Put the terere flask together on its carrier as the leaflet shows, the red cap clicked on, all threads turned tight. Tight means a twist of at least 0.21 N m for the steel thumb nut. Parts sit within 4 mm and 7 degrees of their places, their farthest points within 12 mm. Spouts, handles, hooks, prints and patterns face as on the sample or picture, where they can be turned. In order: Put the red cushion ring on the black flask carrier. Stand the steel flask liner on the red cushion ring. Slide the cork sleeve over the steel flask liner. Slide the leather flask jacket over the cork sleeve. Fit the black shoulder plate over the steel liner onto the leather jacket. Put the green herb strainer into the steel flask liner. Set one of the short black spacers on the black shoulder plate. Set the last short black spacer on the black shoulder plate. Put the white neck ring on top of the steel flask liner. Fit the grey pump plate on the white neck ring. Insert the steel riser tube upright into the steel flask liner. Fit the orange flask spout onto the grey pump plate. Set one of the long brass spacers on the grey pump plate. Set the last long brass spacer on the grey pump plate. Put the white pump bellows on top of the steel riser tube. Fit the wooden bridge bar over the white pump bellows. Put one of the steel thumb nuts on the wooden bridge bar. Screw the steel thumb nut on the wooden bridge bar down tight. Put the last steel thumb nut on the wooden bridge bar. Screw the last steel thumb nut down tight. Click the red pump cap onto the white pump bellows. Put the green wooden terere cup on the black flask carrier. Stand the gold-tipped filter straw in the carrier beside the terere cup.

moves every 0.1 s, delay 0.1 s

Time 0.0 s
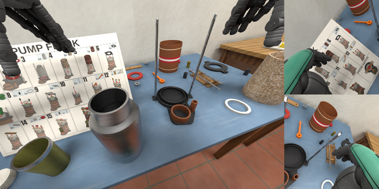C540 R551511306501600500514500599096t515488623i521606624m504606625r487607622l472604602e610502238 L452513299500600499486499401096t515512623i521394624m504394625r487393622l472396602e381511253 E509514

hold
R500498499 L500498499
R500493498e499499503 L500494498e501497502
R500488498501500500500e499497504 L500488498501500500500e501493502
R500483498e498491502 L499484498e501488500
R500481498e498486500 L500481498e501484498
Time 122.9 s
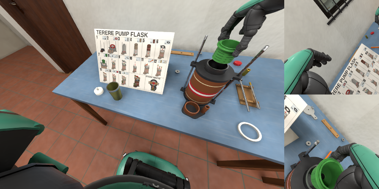C554 R567546326499600491506509599062t515506625i524583625m506583625r490543556l478541551e615523241 L439497339528594521424535445096t515512623i521394624m504394625r487393622l472396602e386534285 E519541

hold
R500506499
R500512500
R500514500t502517499
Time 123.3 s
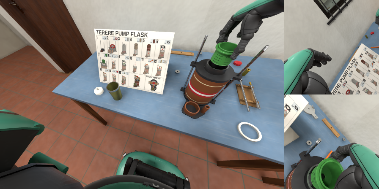C554 R567548326499600491506509599062t514506625i524583625m506583625r490543556l478541551e615524241 L439497339528594521424535445096t515512623i521394624m504394625r487393622l472396602e386534285 E519541

R500511500
R500506499
hold
hold
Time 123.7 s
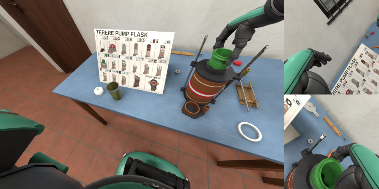C554 R567553326499600491506509599062t515506625i524583625m506583625r490543556l478541551e616526240 L439497339528594521424535445096t515512623i521394624m504394625r487393622l472396602e386534285 E519541

hold
R500506500
R501513500
R501518500
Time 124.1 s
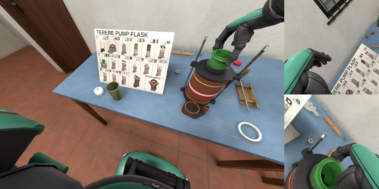C554 R567555326499600491506509599062t515506625i524583625m506583625r490543556l478541551e616527240 L439497339528594521424535445096t515512623i521394624m504394625r487393622l472396602e386534285 E519541

R500518500
R500514500
R500514499
hold
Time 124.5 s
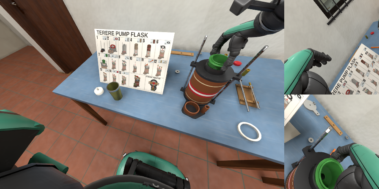C554 R567559327499600493506507600062t516505625i524582626m506582623r490543556l478541551e617529240 L439497339528594521424535445096t515512623i521394624m504394625r487393622l472396602e387534286 E519541

hold
R500512499
hold
R500511499
R500505500
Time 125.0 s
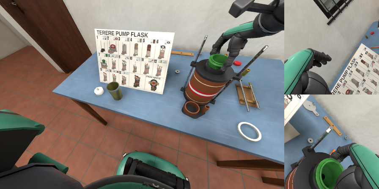C554 R567559327500600494506506600061t516505624i523582625m506581623r490543556l478541551e617529239 L439497339528594521424535445096t515512623i521394624m504394625r487393622l472396602e387534286 E519541

R500498500e499493502
R500498500e499494502
R500499500
hold
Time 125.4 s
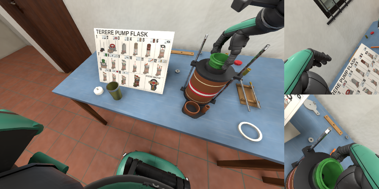C554 R567558326499600492506508599062t516506624i524582626m506582624r490543556l478541551e616527239 L439496339528594521424535445096t515512623i521394624m504394625r487393622l472396602e386534285 E519541

hold
R500500500500500500500
hold
R500499500500500499500
R499498499500500497500
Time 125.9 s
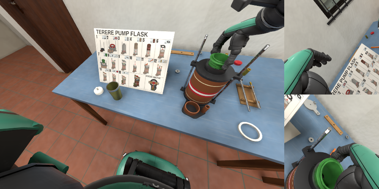C554 R567558326499600492506508599062t516506624i524582626m506582625r490543556l478541551e616527239 L439496339528594521424535445096t515512623i521394624m504394625r487393622l472396602e386534285 E519541

R499499499501500496500
R499503499501500496500m500492498
R500506500
R499509500
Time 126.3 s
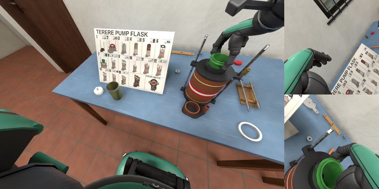C554 R567558326504600493507507600061t516506624i524582626m506582624r490543556l478541551e616527240 L439496339528594521424535445096t515512623i521394624m504394625r487393622l472396602e387534285 E519541

R500510499
hold
hold
hold
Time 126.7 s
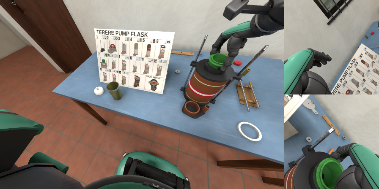C554 R567559326505600495507505600061t516506624i523582625m506582623r490543556l478541551e616528240 L439496339528594521424535445096t515512623i521394624m504394625r487393622l472396602e387534286 E519541

R500503500
R500498500
R500497500
hold
hold
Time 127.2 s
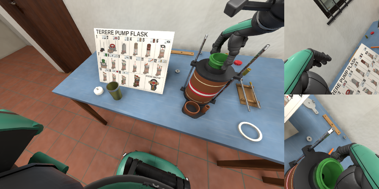C554 R567558326504600493507507600061t516506624i524582625m506582624r490543556l478541551e616527240 L439496339528594521424535445096t515512623i521394624m504394625r487393622l472396602e386534285 E519541

hold
hold
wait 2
R500501499
hold
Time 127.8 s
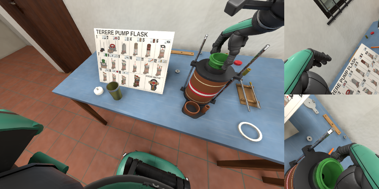C554 R567558326504600492507507600061t516506624i524582626m506582624r490543556l478541551e616527240 L439496339528594521424535445096t515512623i521394624m504394625r487393622l472396602e386534285 E519541

hold
R501500500
hold
R500501500
R500503500500500501500
R500506499
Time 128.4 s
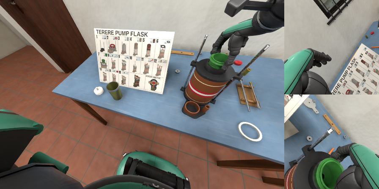C554 R567558326504600493507507600061t516506624i524582626m506582624r490543556l478541551e616527240 L439496339528594521424535445096t515512623i521394624m504394625r487393622l472396602e387534285 E519541

R501509499
R501511499
hold
hold
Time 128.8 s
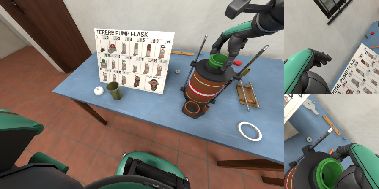C554 R567559326504600495507505600061t516506624i524582625m506582623r490543556l478541551e617528240 L439496339528594521424535445096t515512623i521394624m504394625r487393622l472396602e387534286 E519541

hold
R501504500
R501499500
R500498500
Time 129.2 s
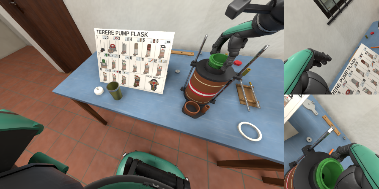C554 R567559326504600494507505600061t516506624i524582625m506582624r490543556l478541551e617528239 L439496339528594521424535445096t515512623i521394624m504394625r487393622l472396602e387534286 E519541

hold
hold
hold
hold
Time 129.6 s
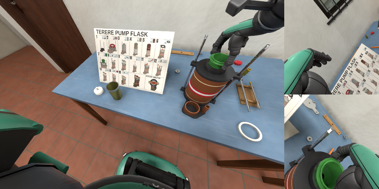C554 R567558326504600493507507600061t516506624i524582625m506582624r490543556l478541551e616528240 L439496339528594521424535445096t515512623i521394624m504394625r487393622l472396602e387534285 E519541

Rt501513500i500495500m500494499
Rt500504500i500498500m500498500
Rt500499500i500501500m500501500
Rt500499500i500501500m500501500
Rt500499500i500502500m500502500
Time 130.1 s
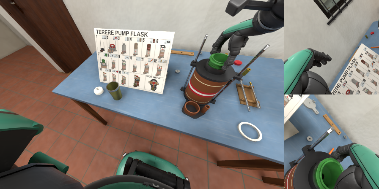C554 R567558326504600493507507600064t516504624i524583626m506583624r490543556l478541551e616528240 L439496339528594521424535445096t515512623i521394624m504394625r487393622l472396602e387534285 E519541

Rt500498500i500503500m500502500
Rt500497500i500504500m500504500
Rm500504500
hold
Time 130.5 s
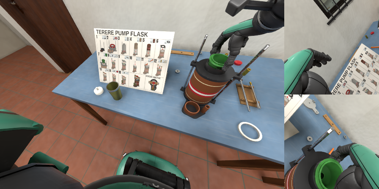C554 R567558326504600493507507600069t516502624i524586626m506585624r490543556l478541551e616528240 L439496339528594521424535445096t515512623i521394624m504394625r487393622l472396602e386534285 E519541

R500501499t500501500m500501500
R500502497t500502500i500502500m500501500r500499502l500499501
R500503498m500502501r500498503l500499503
R500504499t499502500r500497504
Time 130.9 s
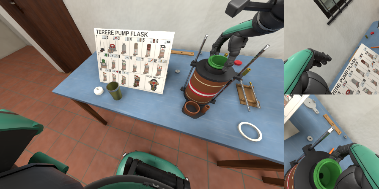C554 R567559325504600493507507600072t516502624i524589626m506588624r490543557l478541551e616528240 L439496339528594521424535445096t515512623i521394624m504394625r487393622l472396602e386534285 E519541

R500506500
R500506500i499500500r500500502l500500502
hold
R500501499m500499500r500501501
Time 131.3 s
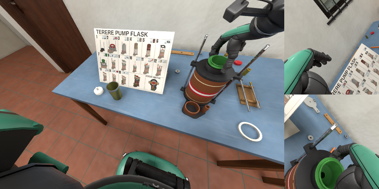C554 R567561325504600493507507600073t515503624i524590625m506591625r490540561l478540554e616529239 L439496339528594521424535445096t515512623i521394624m504394625r487393622l472396602e386534285 E519541

Rr500500501l501500501
hold
Rt500498500i501502500m500501500r500500502l500500501
R500502499l500500502
R500505499m500502500r500500502
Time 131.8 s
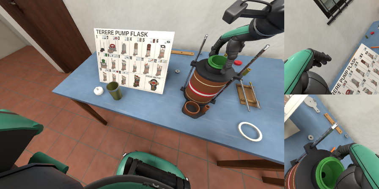C554 R567561325504600493507507600074t515502624i524591625m506591625r490541563l478540556e616529239 L439496339528594521424535445096t515512623i521394624m504394625r487393622l472396602e386534285 E519541

Rm500501500r500500502
Rl500500501
Rr500500502
R500500500
Rt500497500i500503500m500503500l500499501
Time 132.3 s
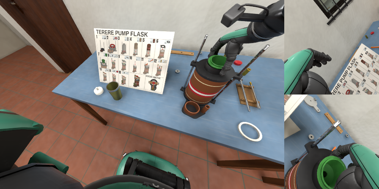C554 R567562325504600493507507600076t515501624i524592625m506592625r490541565l478540558e617529239 L439496339528594521424535445096t515512623i521394624m504394625r487393622l472396602e386534285 E519541

Rt500492500i500508500m500508500
Rl501499501
hold
R500498500
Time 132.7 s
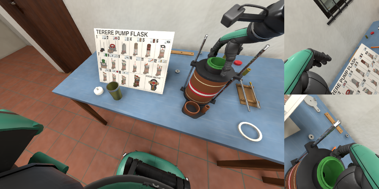C554 R567563325504600493507507600090t515494624i524599625m506599625r490541566l478539559e617529239 L439496339528594521424535445096t515512623i521394624m504394625r487393622l472396602e386534285 E519541

R500492500
R500484500
R500477499e499489501
R500474499e498487502
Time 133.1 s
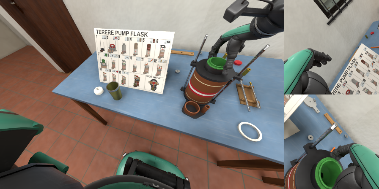C554 R567559325504600493507507600092t515493624i524600625m506600625r490541566l479539560e616528239 L439496339528594521424535445096t515512623i521394624m504394625r487393622l472396602e386534285 E519541

R500476499
R500480500
R501489500
hold
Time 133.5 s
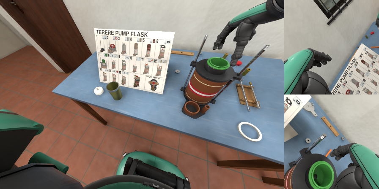C554 R567550325504600493507507600092t515493624i524600625m506600625r490541566l479539560e615524240 L439497339528594521424535445096t515512623i521394624m504394625r487393622l472396602e387534285 E519541

hold
R506491502501499500500t500503500i499497500m500497500
R515482505501498500500t500509500i499492500m500491500
R528472509501496501500t500512500i500489500m500488500
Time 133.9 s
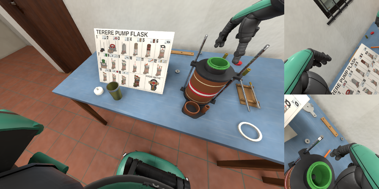C554 R568548325504600493506507600090t515494624i524599626m506600625r490541566l479539560e615524240 L439497339528594521424535445096t515512623i521394624m504394625r487393622l472396602e386534285 E519541

R539470513501495501500t500511500i500489500m500488500
R550478518501494501500t500511500i500489500m500488500
R557491520501494500500t500511500i500489500m500488500
R559502521502494500500t500510500i500489500m500489500e501502499
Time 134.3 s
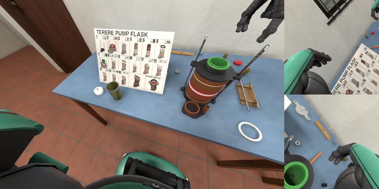C554 R583537331503600494499506600062t515508625i524585626m506584625r490541566l479539560e616522239 L439497339528594521424535445096t515512623i521394624m504394625r487393622l472396602e387534285 E519541

R556510520502494500500t500508500i500495500m500495500e500504501
R542529515502493501500t500502500i500496500m500497500e502512499
R527549509502493501500t500503500e505522494
R517560505502494500500i500497499m500497499r500500499e507524490
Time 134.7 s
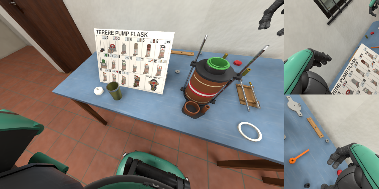C554 R605542339502600496489504599042t515518625i524575626m506575625r490541566l479539560e616524240 L439497339528594521424535445096t515512623i521394624m504394625r487393622l472396602e386534285 E519541

R512563504502494500500i500499500m500499500e505524490
R510563503501494501500e503523493
R510561503501494501500
R510562503501495501500
